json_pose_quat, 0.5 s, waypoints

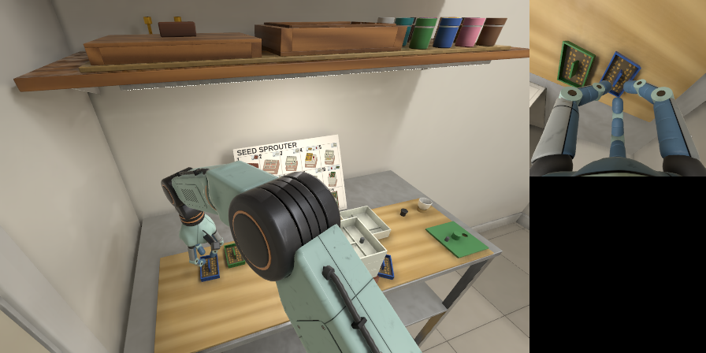R 547 226 77, 0 -7 -100, 4 100 -7, 22, tips 0 -19 147, 16 9 146, -16 9 146. Base. Head -16 34. Camera 60 185 662, 80 -23 -56, -28 -96 0
{"arm": {"position": [0.547, 0.226, 0.077], "rotation": [0.002, 0.018, 0.999, -0.034], "gripper": 0.022, "thumb": [0.000, -0.019, 0.147], "index": [0.016, 0.009, 0.146], "middle": [-0.016, 0.009, 0.146]}, "base": [0.000, 0.000, 0.000], "head": [-0.279, 0.595]}

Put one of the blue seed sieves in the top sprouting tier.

{"arm": {"position": [0.546, 0.226, 0.036], "rotation": [0.003, 0.018, 0.999, -0.034], "middle": [-0.015, 0.009, 0.146]}}
